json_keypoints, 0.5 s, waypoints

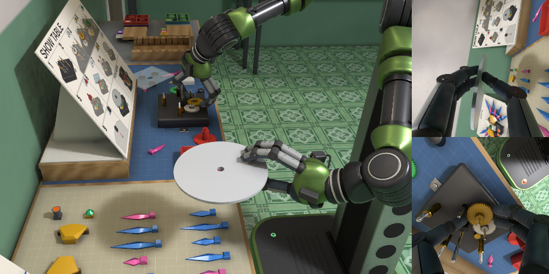R 449 -127 39, 2 -1 -100, -81 59 -2, 41, tips 0 -29 129, 12 29 131, -12 29 131. L 384 336 177, 88 -45 17, 15 -8 -98, 0, tips 0 9 144, 12 -7 146, -12 -6 146. Base. Camera 528 928 625, -9 -83 -56, -100 9 2
{"right": {"points": [446.7, -125.2, 159.1, 473.3, -144.8, 39.8, 424.1, -108.8, 38.5], "thumb": [0.0, -29.3, 129.0], "index": [11.5, 28.6, 130.8], "middle": [-11.5, 29.0, 130.9]}, "left": {"points": [278.9, 390.0, 156.3, 385.5, 335.0, 167.2, 382.4, 336.6, 186.9], "thumb": [0.0, 8.7, 143.8], "index": [11.5, -7.2, 145.5], "middle": [-11.5, -6.4, 145.6]}, "base": [0.0, 0.0, 0.000]}

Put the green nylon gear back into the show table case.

{"right": {"points": [453.1, -142.9, 216.7, 481.3, -162.7, 97.4, 428.8, -126.3, 96.0], "thumb": [0.0, -31.3, 130.0], "index": [11.5, 29.6, 130.9], "middle": [-11.5, 30.0, 130.9]}, "left": {"points": [279.2, 389.9, 156.3, 385.7, 334.9, 167.3, 382.6, 336.5, 187.0], "thumb": [0.0, -16.4, 129.7], "index": [11.5, 19.5, 129.0], "middle": [-11.5, 17.0, 132.1]}, "base": [0.2, -0.2, 0.000]}
